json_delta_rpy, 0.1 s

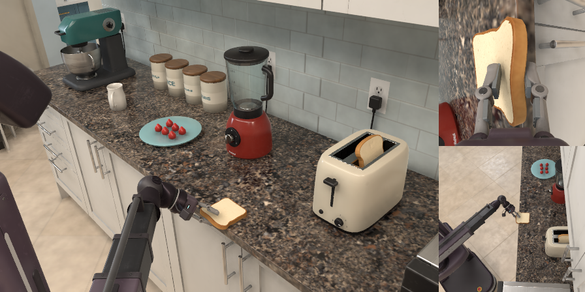R 177 695 17, 81 8 -58, -48 -46 -75, 22. Camera 311 -217 783, -9 86 -50, 100 7 -6

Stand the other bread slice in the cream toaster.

{"arm": {"position": {"x": -0.7, "y": -0.9, "z": 1.0}, "grip": 0.28}}
